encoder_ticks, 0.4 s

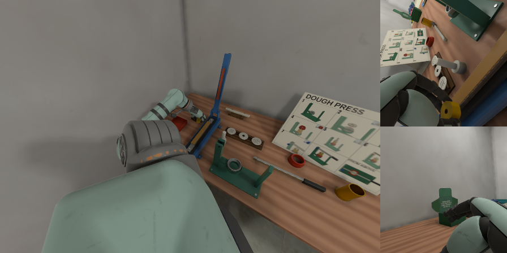R joints -17 41 7 119 58 -14 42, 428 -348 193, 64 60 -47, 76 -48 43, 81, tips 13 -10 103, 18 89 104, 3 90 105. L joints -25 41 42 106 107 -89 -51, 263 552 123, 24 24 -94, -71 71 1, 18, tips 13 -22 104, 18 -54 105, 3 -51 105. Torso joints 296. Base. Head 68 46. Camera 57 75 644, 20 64 -74, 93 -37 -7
1850,2514,2131,3400,2707,1884,2530,81,13,-10,103,18,89,104,3,90,105,1763,2513,2527,3258,3261,1041,1468,18,13,-22,104,18,-54,105,3,-51,105,296,0,0,2048,2826,2575

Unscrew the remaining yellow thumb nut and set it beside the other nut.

1850,2514,2131,3399,2707,1885,2530,81,13,-10,103,18,89,104,3,90,105,1619,2430,2599,3320,3373,992,1363,4,14,-41,98,17,-41,100,3,-46,103,296,0,0,2048,2825,2575
